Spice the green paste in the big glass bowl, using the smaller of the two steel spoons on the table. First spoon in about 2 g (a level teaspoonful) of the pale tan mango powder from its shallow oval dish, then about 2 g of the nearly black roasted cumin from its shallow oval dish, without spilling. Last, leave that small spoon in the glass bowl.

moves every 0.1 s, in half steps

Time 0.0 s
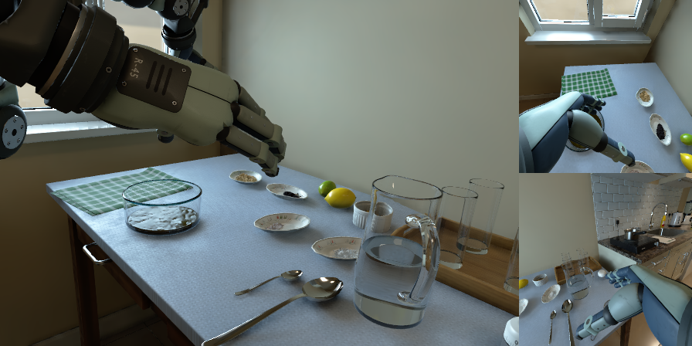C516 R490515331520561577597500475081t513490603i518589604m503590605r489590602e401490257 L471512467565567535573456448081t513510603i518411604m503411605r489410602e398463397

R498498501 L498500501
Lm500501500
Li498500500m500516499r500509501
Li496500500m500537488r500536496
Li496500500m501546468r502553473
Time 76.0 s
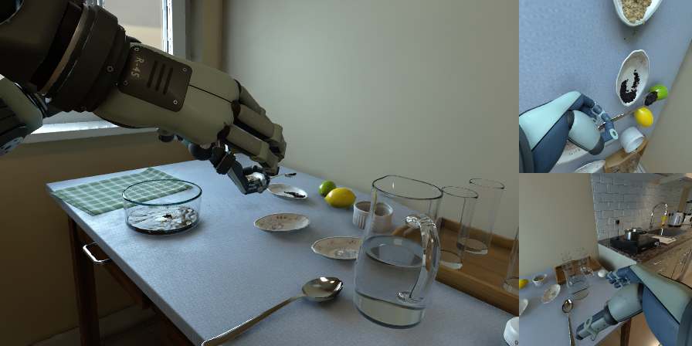C516 R490515331520561577597500476081t513490603i518589604m503590605r489590602e401490257 L512575495600493493493400493000t515468590i516458591m505462552r491464547e429501466

L496492501506500498500
hold
L499498498
hold
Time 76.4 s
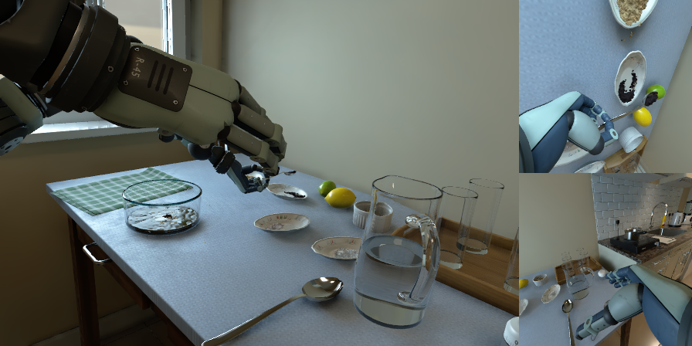C516 R490515331520561577597500476081t513490603i518589604m503590605r489590602e401490257 L512575495599493493492401492000t515468590i516458591m505462552r491464547e428501465

hold
hold
L500496497
hold
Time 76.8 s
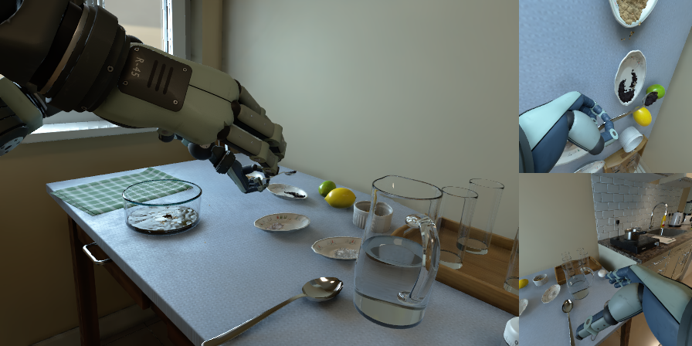C516 R490515331520561577597500476081t513490603i518589604m503590605r489590602e401490257 L512574495599493493492401492000t515468590i516458591m505462552r491464547e429501465

hold
hold
L496498498
hold
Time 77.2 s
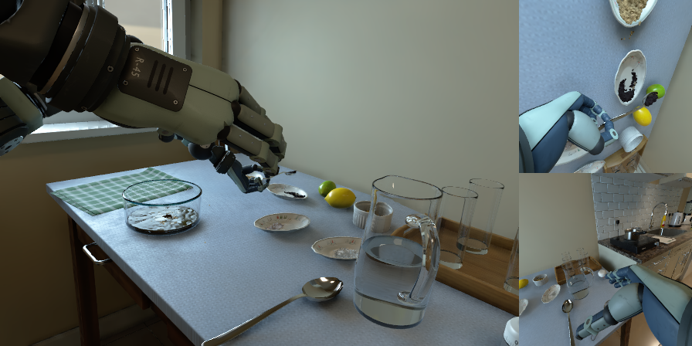C516 R490515331520561577597500476081t513490603i518589604m503590605r489590602e401490257 L512575495599493493492401492000t515468590i516458591m505462552r491464547e429501465

hold
hold
hold
hold
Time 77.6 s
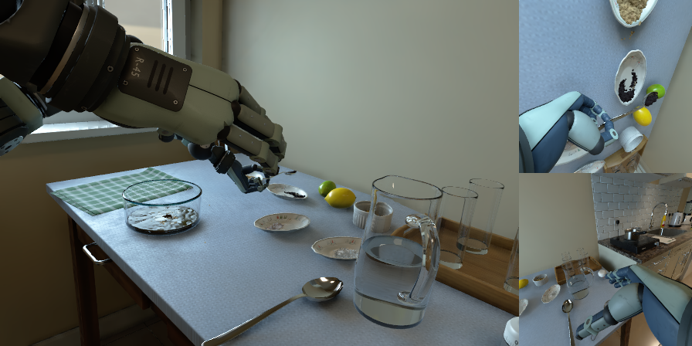C516 R490515331520561577597500476081t513490603i518589604m503590605r489590602e401490257 L512574495599493493492401492000t515468590i516458591m505462552r491464547e429501465

hold
hold
hold
hold
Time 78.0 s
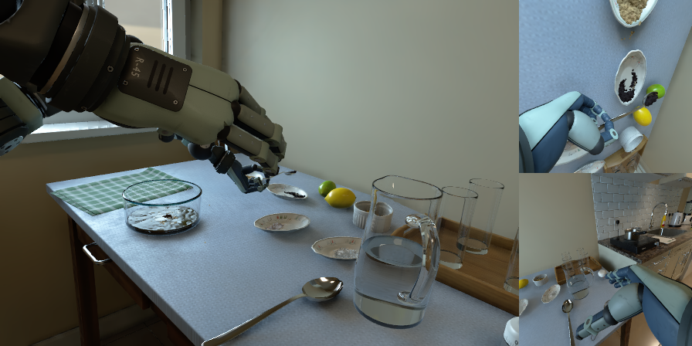C516 R490515331520561577597500476081t513490603i518589604m503590605r489590602e401490257 L512575495599493493492401492000t515468590i516458591m505462552r491464547e429501465

hold
hold
hold
hold
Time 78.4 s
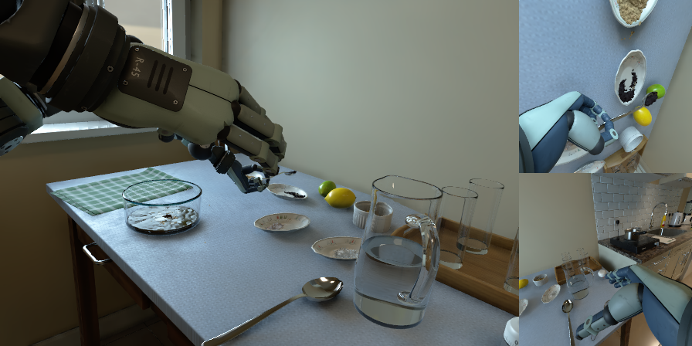C516 R490515331520561577597500476081t513490603i518589604m503590605r489590602e401490257 L512575495599493493492401492000t515468590i516458591m505462552r491464547e429501465

hold
hold
hold
hold
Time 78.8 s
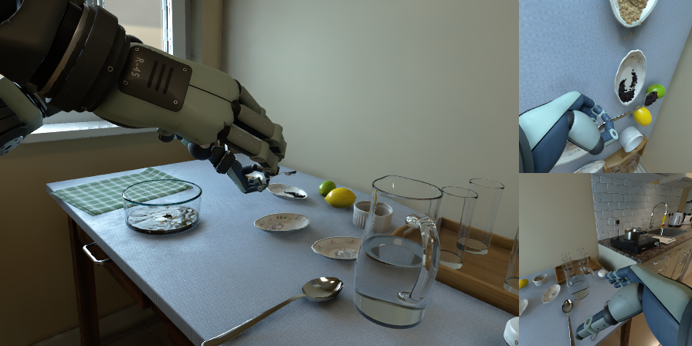C516 R490515331520561577597500476081t513490603i518589604m503590605r489590602e401490257 L512575495599493493492401492000t515468590i516458591m505462552r491464547e429501465

hold
hold
hold
hold
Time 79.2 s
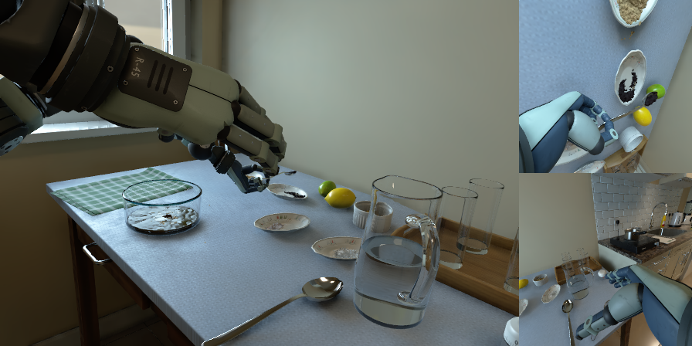C516 R490515331520561577597500476081t513490603i518589604m503590605r489590602e401490257 L512575495599493493492401492000t515468590i516458591m505462552r491464547e429501465

hold
hold
hold
hold
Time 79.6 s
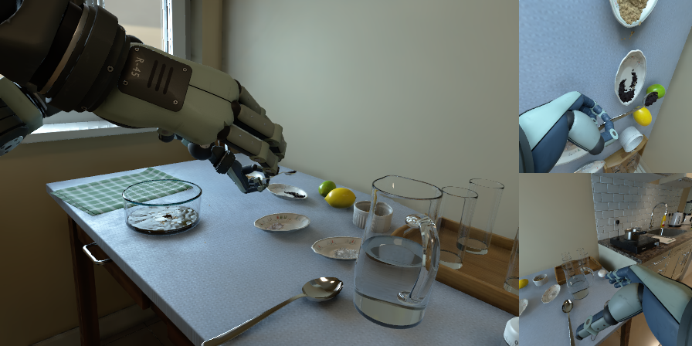C516 R490515331520561577597500476081t513490603i518589604m503590605r489590602e401490257 L512575495599493493492401492000t515468590i516458591m505462552r491464547e429501465

hold
hold
hold
hold
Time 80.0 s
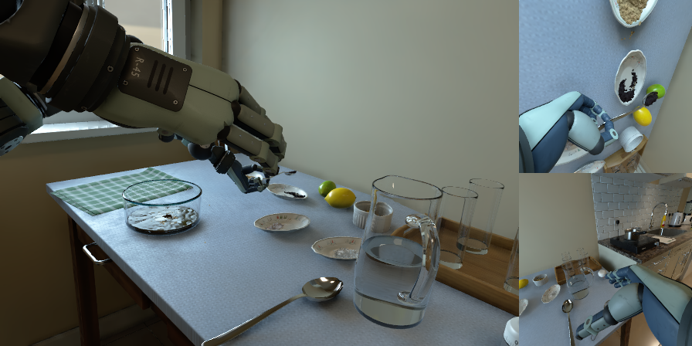C516 R490515331520561577597500476081t513490603i518589604m503590605r489590602e401490257 L512575495599493493492401492000t515468590i516458591m505462552r491464547e429501465

Lt500491495i502508494
hold
hold
hold
